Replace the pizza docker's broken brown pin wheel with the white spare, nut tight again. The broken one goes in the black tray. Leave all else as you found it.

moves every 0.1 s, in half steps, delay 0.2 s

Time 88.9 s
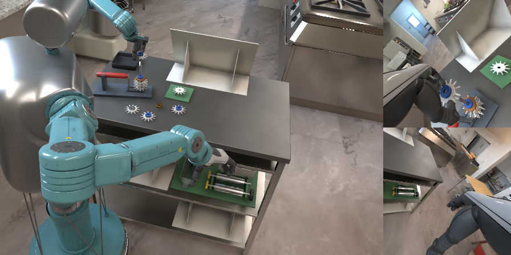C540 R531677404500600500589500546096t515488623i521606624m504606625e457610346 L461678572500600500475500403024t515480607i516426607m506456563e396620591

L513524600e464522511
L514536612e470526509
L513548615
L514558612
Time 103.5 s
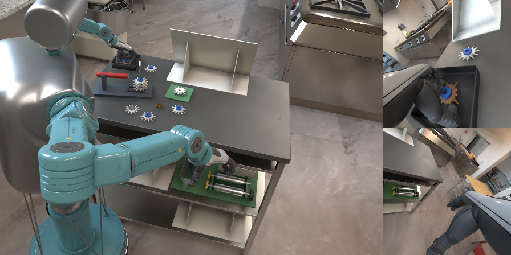C540 R531677404500600500589500546096t515488623i521606624m504606625e456610346 L435725637509599489421500438034t515487610i516420610m506456574e360645592

L500464500501500502500t500499500
L500454500506500506500
L503454501514500510500
L504460502520500516500
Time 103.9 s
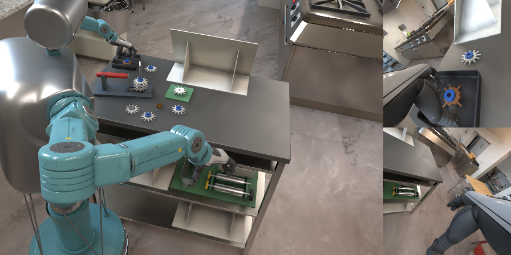C540 R531677404500600500589500546096t515488623i521606624m504606625e456610346 L435719637507599490421500439034t516487610i516420610m506456574e357644591

L504476502515500512500
L503490501
hold
hold
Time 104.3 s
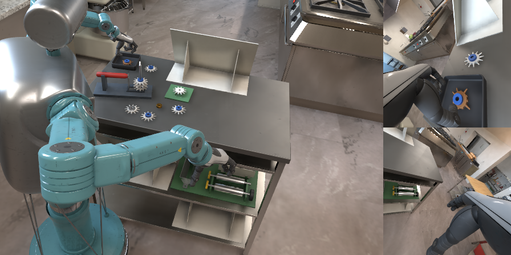C540 R531677404500600500589500546096t515488623i521606624m504606625e456610346 L435713638500600500421500438034t515487610i516420610m506456574e356644590

L498522501t500497497i500502497
L497544502t501495497i501505497
L497548502
L498540501t501496499i501504500
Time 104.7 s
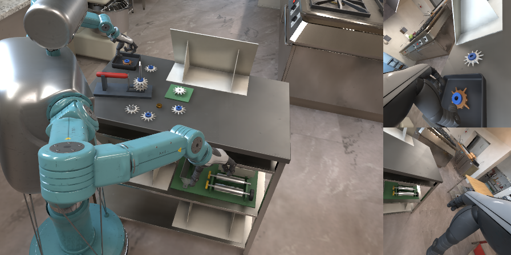C540 R531677404500600500589500546096t515488623i521606624m504606625e456610346 L435717638500600500421500439030t516484608i516422608m506456574e357644591

L500528500t500495499i500505500
L500520500t500499500i500501500
Lt500498499i500502499m500500499
L499504498t500501500i500501500m500500501
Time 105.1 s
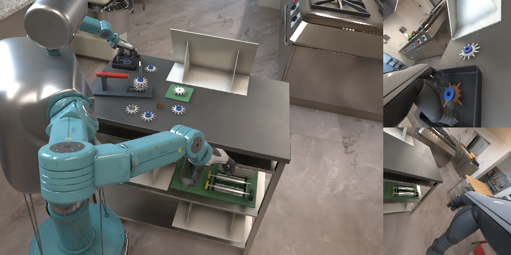C540 R531677404500600500589500546096t515488623i521606624m504606625e456610346 L435724638500600500421500438022t516479606i517428608m506456574e359645591

Li500501500m500500501
L500500500t500499500i500503500m500500499
Lt500499500i500501500m500501500
Lt501494500i501505500m500501500
L500502500i501505500m500500501
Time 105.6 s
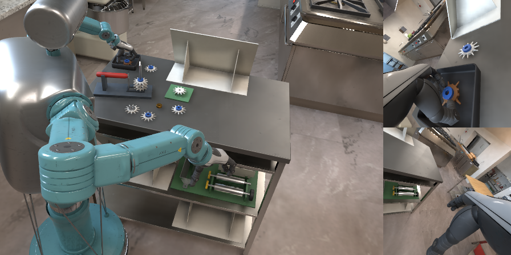C540 R531677404500600500589500546096t515488623i521606624m504606625e456610346 L435724638500600500421500438021t516479606i517430607m506456574e359645591

hold
L500502500i500504500
L500498500t500498500
L500492500t500502500i499500500
